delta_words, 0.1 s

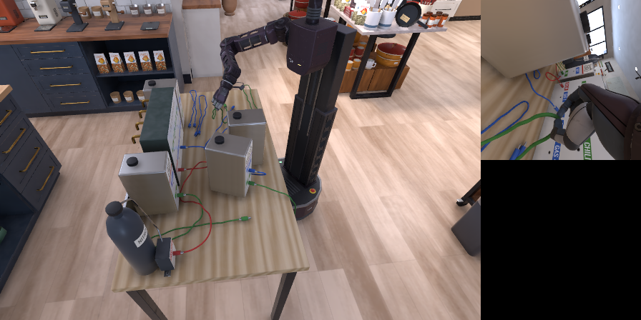R -123 768 1118, -46 89 2, -15 -6 -99, 0, tips 14 26 91, 16 41 92, 5 38 53, -9 36 47, -18 35 43. Base. Camera 1830, 0 71 70, 100 0 0

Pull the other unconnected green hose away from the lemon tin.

R left 2 up 38 away 24 ccw 2 tipleft 1 close 1t501506497i501494496m500500500r500500500l501499501 B500500500
